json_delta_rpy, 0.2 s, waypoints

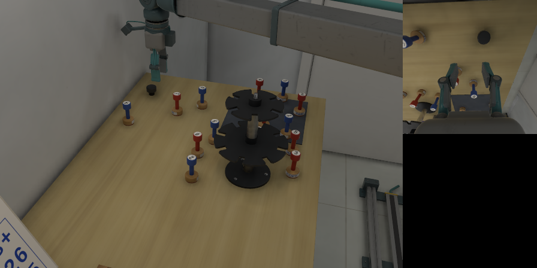R 928 -417 98, 0 0 -100, 0 -100 0, 48. Base. Camera 526 607 664, 21 -79 -58, -96 -27 1

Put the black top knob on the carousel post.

{"arm": {"position": {"x": 37.2, "y": -32.6, "z": -18.9}, "rotation": {"roll": -0.2, "pitch": -0.4, "yaw": 0.0}}}
